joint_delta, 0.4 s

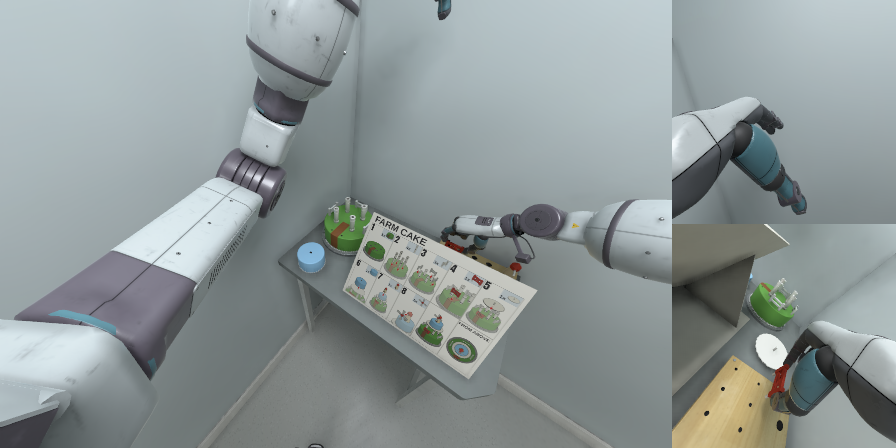R joints 106 66 -126 102 -64 18 129, 656 -330 102, 22 1 -98, 50 86 13, 33, tips 22 21 153, 22 93 154, 9 55 79. L joints 83 4 -24 100 36 -84 37, 733 -119 720, 38 -55 -74, -79 22 -57, 119, tips 22 14 152, 30 -130 154, 6 -130 154. Torso joints 559. Base. Camera 122 11 689, 70 9 -71, 13 -99 0

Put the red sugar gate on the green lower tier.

R512565587550526526471485t502514498i502487498m500501499 L498500500500500501500500t500500500i500500500m500500500 B500500500
